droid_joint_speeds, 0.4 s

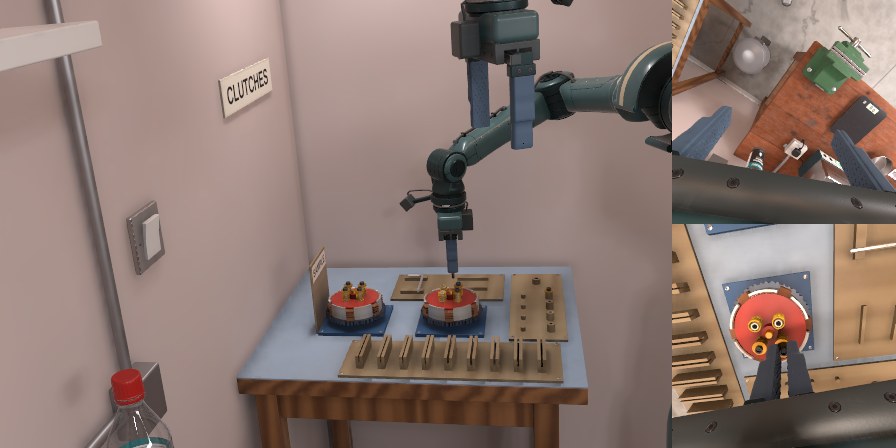R joints 50 81 -70 103 80 -73 -141, 377 -443 114, -1 0 -100, -30 -95 0, 9. L joints 139 22 -128 59 -45 103 -154, 517 213 537, 0 0 -100, 0 100 0, 110. Torso joints 502. Base. Camera 823 1022 724, -14 -94 -31, -98 18 -9

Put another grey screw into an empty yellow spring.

[0.24, -0.12, -0.23, -0.18, 0.02, 0.01, -0.54, 1.00, 0.00, 0.00, 0.00, -0.01, 0.00, 0.00, 0.00, 0.00, -0.001, 0.000, 0.000, 0.000]
